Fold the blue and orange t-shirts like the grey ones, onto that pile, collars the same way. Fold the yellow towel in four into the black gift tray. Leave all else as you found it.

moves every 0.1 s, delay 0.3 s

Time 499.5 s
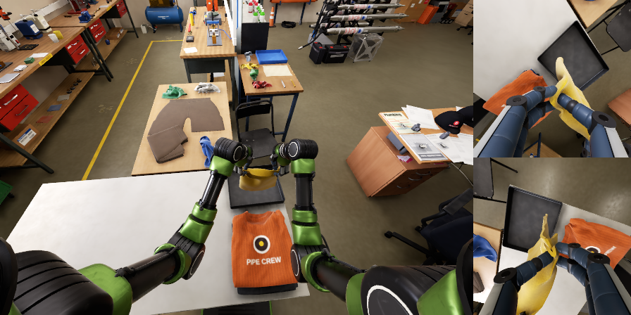C552 R545670366498600503548503412001t500494640i512513646m488511645e555654271 L507666362504600505565493575000t500515643i512499645m488502644e460651276 E500552

hold
L499500499
R500504499e500505502 L499504499e500505501
R500512499e500512502 L499512499e500512501
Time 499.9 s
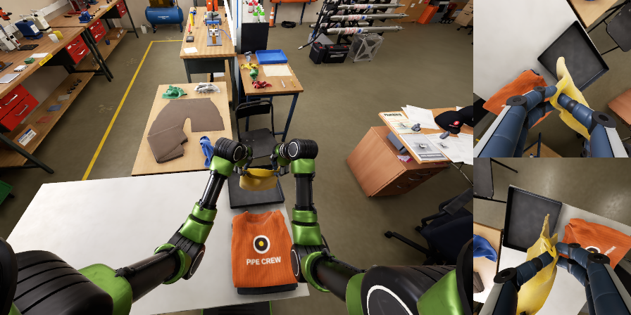C552 R545670366498600503548503412001t500494640i512513646m488511645e555654271 L507666362504600505565493575000t500515643i512499645m488502644e460651276 E500552

R500522499e500520501 L499522499e500520500
R499529499e500525499 L499529499e499525499
R499530499e500527499 L499531499e499527499
R499529499e500527500 L499529498e500527500
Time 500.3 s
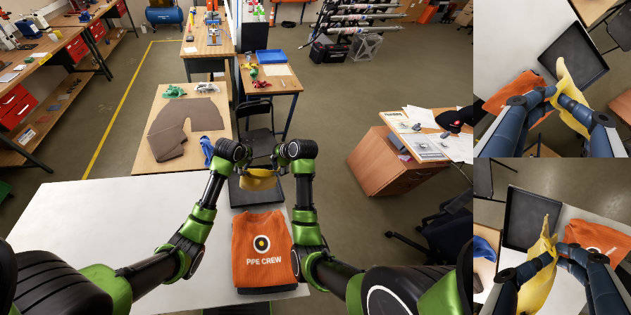C552 R545670366498600503548503412001t500494640i512513646m488511645e555653271 L507667363504600505565493575000t500515643i512499645m488502644e460650276 E500552

R500527499e500527501 L500527498e500527501
R500526498e500527501 L500526498e500527501
R500526498e500527501 L500526499e500527501
R500523499e500526503 L499523499e501526503
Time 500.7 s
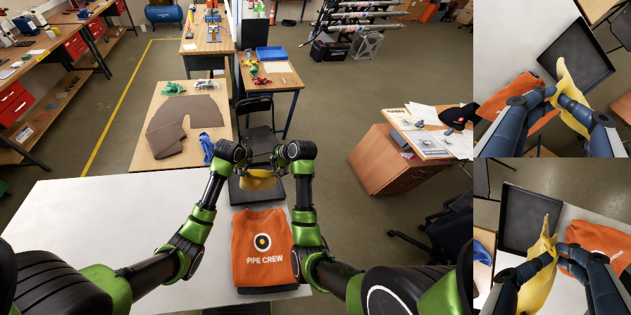C552 R545671366498600503548503412001t500494640i512513646m488511645e555653271 L507668362504600505565493575000t500515643i512499645m488502644e460650275 E500552

R499516499e500522504 L499516499e501522504
hold
hold
hold
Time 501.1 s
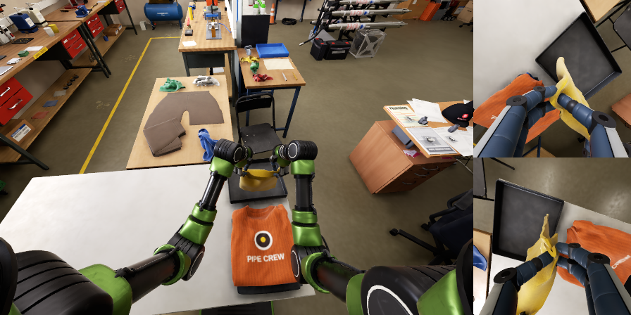C552 R545671366498600503548503412001t500494640i512513646m488511645e555653271 L507668362504600505565493575000t500515643i512499645m488502644e460650275 E500552

hold
hold
R498507508500499500500 L497507507500501500500
R496513517 L496514516
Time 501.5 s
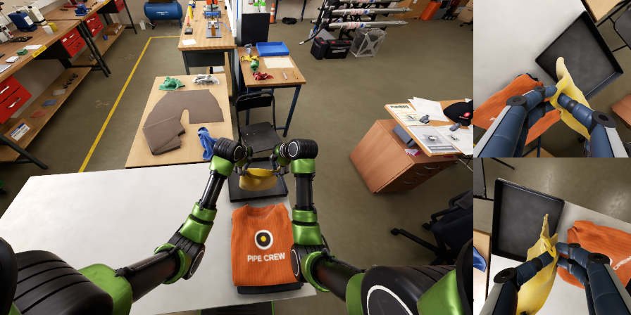C552 R545669366498600503548503412001t500494640i512513646m488511645e555654271 L507666362504600505565493575000t500515643i512499645m488502644e460651276 E500552

R495519524501498500500 L495519522
R495521526 L495521525500501500500
R496522527501499500500 L495522524
R497522526 L496522523
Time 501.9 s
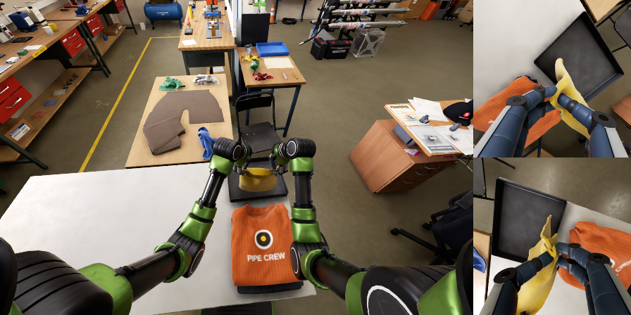C552 R544673370498600503549503413001t500494640i512513646m488511645e554653274 L506670367504600505566493575000t500515643i512499645m488502644e460650278 E500552

R497521526 L497522523
R497522525 L497523523
R497521526 L497523524
R497522526 L497523524501499499500
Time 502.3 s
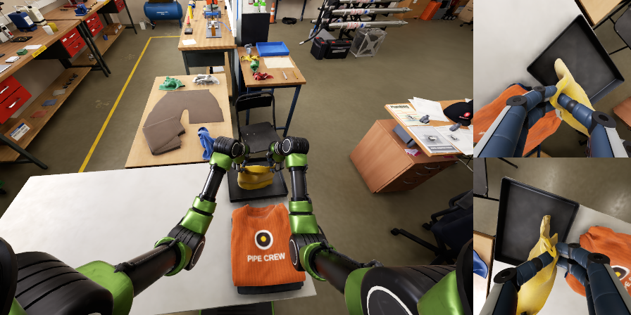C552 R543680378498600503550503413001t500494640i512513646m488511645e554651278 L505677374504600504567494574000t500515643i512499645m488502644e460648281 E500552

R497522526501499500500 L497523524
R497522526 L496523524
R497522525 L496523524
R497521526 L497523525
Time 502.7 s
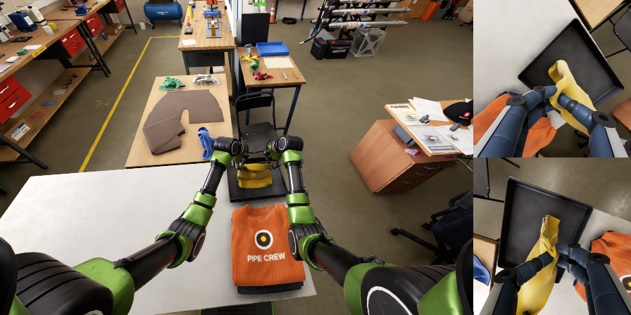C552 R542687387498600503550503414001t500494640i512513646m488511645e554648284 L504685382504600505566494575000t500515643i512499645m488502644e461646286 E500552

R497522526 L497523525
R497522526 L497523525
R497522526 L497522525
R497520524 L497521524
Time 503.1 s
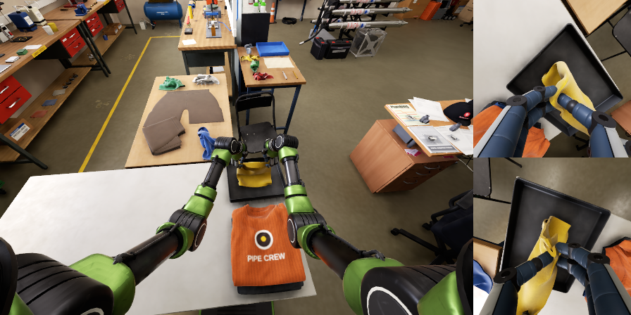C552 R541695396498600503551503414001t500494640i512513646m488511645e554644291 L503693391505600505566493575000t500515643i512499645m488502644e461642292 E500552

R498513517 L498514516
R499506508 L498507508
hold
hold
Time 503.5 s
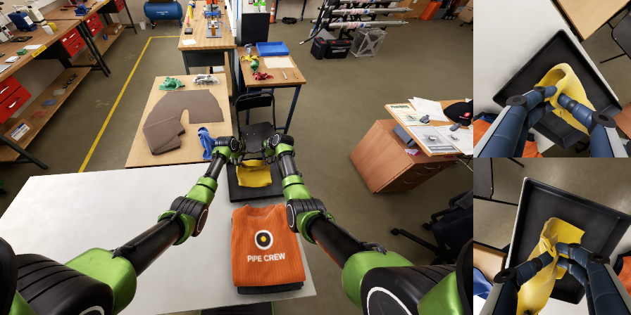C552 R540703405498600503551503414001t500494640i512513646m488511645e553638301 L503700399505600505566493575000t500515643i512499645m488502644e463636300 E500552

hold
hold
hold
hold
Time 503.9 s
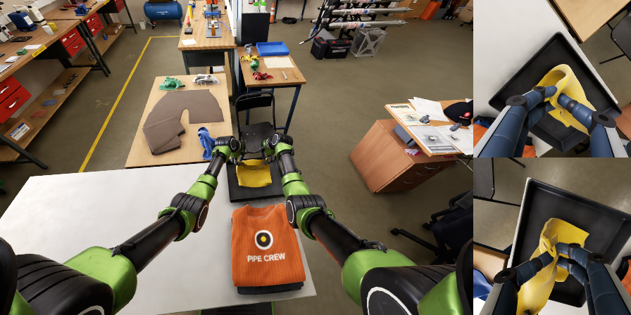C552 R540703406498600503551504414001t500494640i512513646m488511645e553636303 L502702401505600505566493575000t500515643i512499645m488502644e463634302 E500552

R499499499 L499499500
L499499499
L499499499
hold
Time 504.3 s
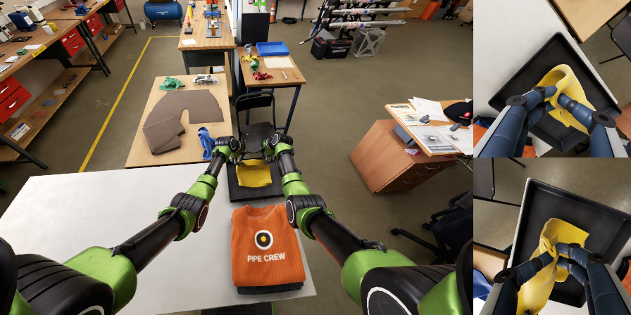C552 R540704406498600503551504414001t500494640i512513646m488511645e553636303 L502702401505600505566493575000t500515643i512499645m488502644e463634302 E500552

hold
R500505492 L500506492
R501511486 L501512485
R501517480 L501518480
R502518480 L501519480
